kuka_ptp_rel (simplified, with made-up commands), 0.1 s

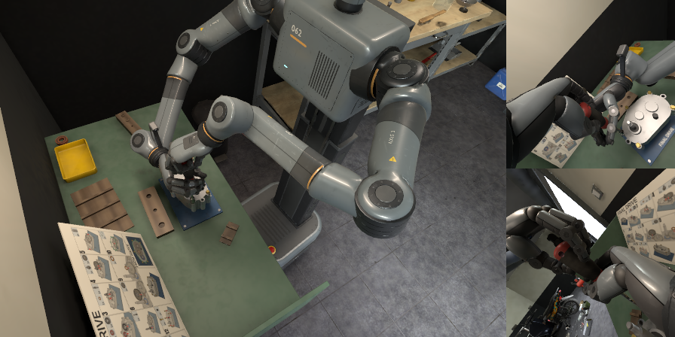R joints 34 41 -66 69 -15 65 145, 468 -9 1083, -69 73 2, 73 69 0, 4, tips 17 36 123, 24 57 125, 6 57 125, -14 57 121. L joints 71 51 -82 127 39 -67 76, 490 -33 1137, 0 0 -100, -90 44 0, 21, tips 17 -28 123, 25 -65 124, 6 -66 124, -13 -41 59. Torso joints 843. Base. Camera 698 392 1807, -42 -39 -82, -77 62 10

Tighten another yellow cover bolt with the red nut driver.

R: GRIP(4.8)
L: PTP_REL {A1 0.65, A2 0.82, A3 -0.46, A4 -0.06, A5 1.23, A6 2.60, A7 -3.02}
L: GRIP(4.9)
L: SET_thumb({thumb_x -0.2, thumb_y -1.0, thumb_z -0.3})
L: SET_index({index_x -0.5, index_y 0.9, index_z -0.1})
L: SET_middle({middle_x 0.0, middle_y 1.4, middle_z -0.3})
